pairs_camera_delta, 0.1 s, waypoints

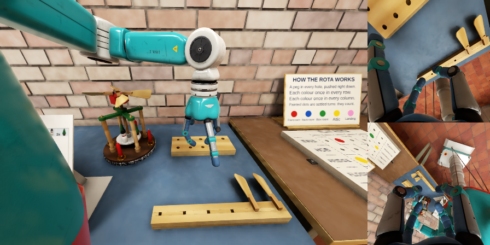R 368 -13 -177, -20 63 75, -96 2 -28, 40, tips 0 -26 123, 27 0 123, 0 27 123, -27 0 123. L 46 51 336, 0 91 42, 98 -8 18, 23, tips 0 18 123, 96 0 109, 0 -18 123, -96 0 109. Base. Head 46 28. Camera 1161, 0 -88 -47

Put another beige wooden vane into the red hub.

R: position x=+0 y=+0 z=+0 rotation rx=-0.4 ry=+0.4 rz=+0.0 grip=-1 thumb thumb_x=+0 thumb_y=+0 thumb_z=+0 index index_x=+1 index_y=+0 index_z=+0 middle middle_x=+0 middle_y=+0 middle_z=+0 ring ring_x=+0 ring_y=+0 ring_z=+0 | L: position x=+70 y=+67 z=-12 rotation rx=-0.3 ry=+2.8 rz=+1.2 grip=+1 thumb thumb_x=+0 thumb_y=+0 thumb_z=+0 index index_x=+0 index_y=+0 index_z=+0 middle middle_x=+0 middle_y=+0 middle_z=+0 ring ring_x=+0 ring_y=+0 ring_z=+0 | base forward=+0 left=+0 turn_left=+0.0 | head pan=-0.4 tilt=+0.0
